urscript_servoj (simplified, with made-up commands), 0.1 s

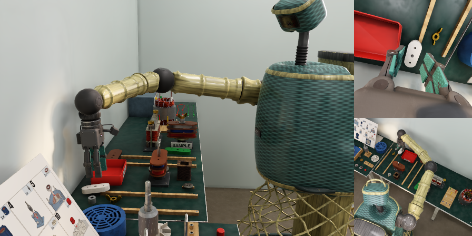R joints 98 5 84 67 104 87 -110, 834 190 86, -6 5 -100, 15 99 4, 49. Torso joints 470. Base. Camera 676 1158 534, -11 -96 -27, -99 11 2
servoj([1.7090, 0.0793, 1.4663, 1.1623, 1.8128, 1.5217, -1.9185])
rq_move(143)
set_torso([0.470])
set_base([0.000, 0.000, 0.0000])

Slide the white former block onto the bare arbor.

servoj([1.7034, 0.0837, 1.4699, 1.1643, 1.8132, 1.5113, -1.9213])
set_base([0.000, 0.000, 0.0004])
